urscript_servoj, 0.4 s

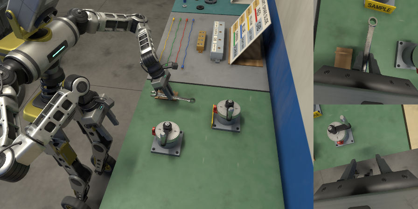R joints 69 49 -57 130 -112 101 62, 408 -169 1071, 38 6 -92, 15 -99 0, 58. L joints 63 49 -77 111 -133 76 69, 496 195 938, 46 0 -89, 9 -100 4, 17. Torso joints 471. Base. Camera 798 -647 1780, -29 64 -71, 93 37 -4
servoj([1.1995, 0.8636, -0.9982, 2.2636, -1.9470, 1.7686, 1.0760]) # right
rq_move(121) # right
servoj([1.1051, 0.8531, -1.3446, 1.9308, -2.3202, 1.3287, 1.1995]) # left
rq_move(215) # left
set_torso([0.471])
set_base([0.000, 0.000, 0.0000])

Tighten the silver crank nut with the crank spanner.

servoj([1.1997, 0.8634, -0.9988, 2.2638, -1.9478, 1.7693, 1.0764]) # right
servoj([0.9661, 1.0738, -1.3618, 2.0672, -2.4112, 1.2112, 1.2639]) # left
rq_move(255) # left
set_base([0.000, 0.000, -0.0004])
